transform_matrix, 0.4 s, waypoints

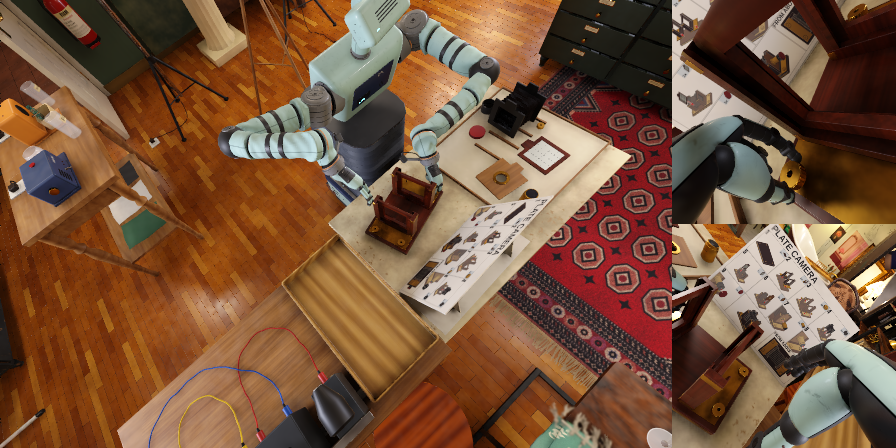R 458 -342 254, 0 0 -100, 99 17 0, 81, tips 13 -10 103, 18 89 104, 3 90 105. L 537 -84 42, 0 0 -100, -97 24 0, 3, tips -1 -30 105, 24 -54 106, 6 -38 58. Base. Camera 867 -563 1037, -43 12 -89, 63 75 -20
right matrix: -0.172 0.985 0.001 0.458 0.985 0.172 0.000 -0.342 0.000 0.001 -1.000 0.254; gripper: 0.081; thumb: 0.013 -0.010 0.103; index: 0.018 0.089 0.104; middle: 0.003 0.090 0.105
left matrix: -0.241 -0.971 -0.001 0.537 -0.971 0.241 -0.002 -0.084 0.002 0.000 -1.000 0.042; gripper: 0.003; thumb: -0.001 -0.030 0.105; index: 0.024 -0.054 0.106; middle: 0.006 -0.038 0.058
base: 0.000 0.000 0.000

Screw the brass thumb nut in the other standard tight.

right matrix: -0.170 0.986 -0.001 0.458 0.986 0.170 -0.002 -0.342 -0.002 -0.001 -1.000 0.254
left matrix: -0.241 -0.970 -0.001 0.537 -0.970 0.241 -0.001 -0.084 0.002 0.001 -1.000 0.043; gripper: 0.013; thumb: 0.006 -0.022 0.104; index: 0.018 -0.061 0.105; middle: 0.005 -0.038 0.057
